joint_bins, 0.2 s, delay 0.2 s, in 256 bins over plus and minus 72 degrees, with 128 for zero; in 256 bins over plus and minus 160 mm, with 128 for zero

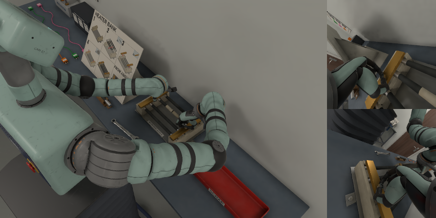R joints 52 37 -62 66 129 -85 -66, 453 -138 59, 0 0 -100, -43 90 0, 3, tips 15 27 90, 17 48 91, 5 38 53. L joints 41 4 -43 70 49 -140 161, 483 87 58, 0 0 -100, -42 -91 0, 2, tips 15 -28 89, 16 -49 91, 6 -37 53. Torso joints 393. Base. Camera -108 -540 1011, 46 44 -77, 68 -74 -1

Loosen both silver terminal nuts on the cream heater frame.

123 134 129 140 116 147 145 21 128 126 128 128 130 128 128 128 128 128 139 118 140 126 143 109 20 127 129 128 127 127 128 128 128 128 128 128 128 128
